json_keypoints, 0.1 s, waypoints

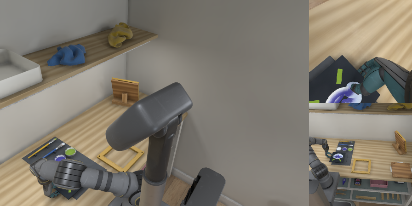R 469 75 26, -1 -69 -72, 1 72 -69, 30, tips 13 18 104, 18 62 106, 3 60 105. Base. Camera -180 433 1049, 38 -72 -58, -84 -53 10
{"arm": {"points": [470.1, 158.2, 112.7, 468.6, 56.9, 43.6, 469.3, 93.2, 8.8], "thumb": [12.7, 18.0, 104.2], "index": [18.1, 61.7, 105.7], "middle": [3.1, 60.0, 104.7]}, "base": [0.0, 0.0, 0.000]}

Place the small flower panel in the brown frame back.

{"arm": {"points": [469.6, 149.1, 112.0, 467.9, 47.2, 43.6, 468.5, 84.2, 7.8], "thumb": [12.9, 17.9, 104.2], "index": [18.1, 60.7, 105.7], "middle": [4.1, 61.1, 105.7]}}
